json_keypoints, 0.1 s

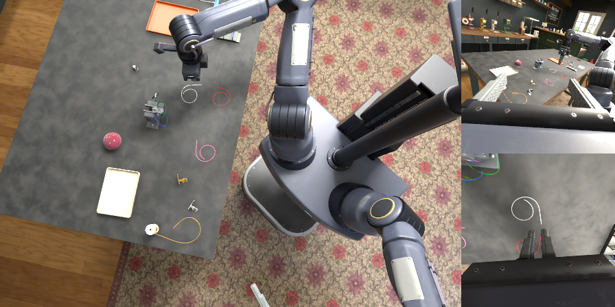R 151 -523 87, 0 0 -100, -71 -71 0, 10. L 509 22 236, -24 -97 -7, -96 23 13, 110. Camera 374 -132 960, -14 -14 -98, -72 69 1
{"right": {"points": [150.8, -523.5, 207.2, 161.7, -512.7, 87.3, 140.5, -534.0, 87.2]}, "left": {"points": [538.1, 138.1, 244.0, 446.4, 37.0, 243.8, 571.8, 6.9, 227.3]}}

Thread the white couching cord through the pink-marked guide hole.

{"right": {"points": [144.3, -526.4, 180.9, 154.3, -514.9, 60.9, 134.4, -537.3, 60.8]}, "left": {"points": [538.1, 138.3, 243.6, 446.4, 37.2, 243.4, 571.7, 7.1, 226.8]}}
